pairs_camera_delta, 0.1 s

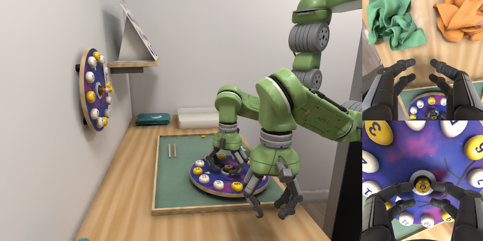R 156 176 842, 2 96 29, 85 13 -51, 30, tips 19 -23 130, 18 23 130, -18 23 130, -18 -22 130. L 192 190 534, 2 96 29, -99 -1 12, 29, tips 19 23 147, 18 -23 146, -18 -23 146, -18 22 146. Base. Camera 463, -2 -96 -29

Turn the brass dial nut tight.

R: position x=+8 y=+1 z=-2 rotation rx=-0.6 ry=-26.3 rz=-8.0 grip=-1 thumb thumb_x=+0 thumb_y=+0 thumb_z=+0 index index_x=+0 index_y=+0 index_z=+0 middle middle_x=+0 middle_y=+0 middle_z=+0 ring ring_x=+0 ring_y=+0 ring_z=+0 | L: position x=+0 y=+0 z=+0 grip=-1 thumb thumb_x=+0 thumb_y=-1 thumb_z=+0 index index_x=+0 index_y=+0 index_z=+0 middle middle_x=+0 middle_y=+0 middle_z=+0 ring ring_x=+0 ring_y=+0 ring_z=+0 | base forward=+0 left=+0 turn_left=+0.0
